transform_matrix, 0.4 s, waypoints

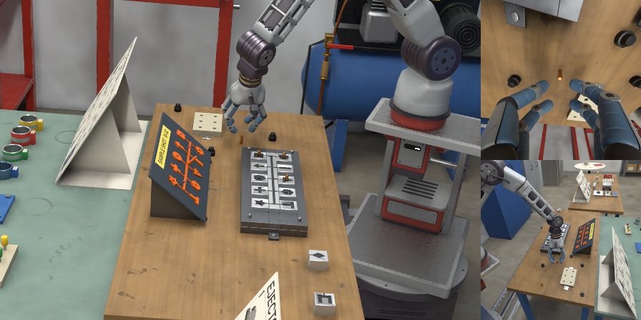R 596 -424 54, -24 -18 -96, 60 -80 0, 31, tips 18 -26 147, 18 21 147, -18 22 147, -18 -21 147. Base. Camera 2455 261 967, -83 -30 -46, -38 92 8
matrix: 0.764 0.600 -0.238 0.596 0.573 -0.800 -0.176 -0.424 -0.296 -0.002 -0.955 0.054; gripper: 0.031; thumb: 0.018 -0.026 0.147; index: 0.018 0.021 0.147; middle: -0.018 0.022 0.147; ring: -0.018 -0.021 0.147
base: 0.000 0.000 0.000

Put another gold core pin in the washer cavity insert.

matrix: 0.764 0.599 -0.238 0.596 0.573 -0.801 -0.176 -0.425 -0.296 -0.002 -0.955 0.036; gripper: 0.016; thumb: 0.018 -0.018 0.147; index: 0.018 0.013 0.147; middle: -0.018 0.014 0.146; ring: -0.018 -0.013 0.147
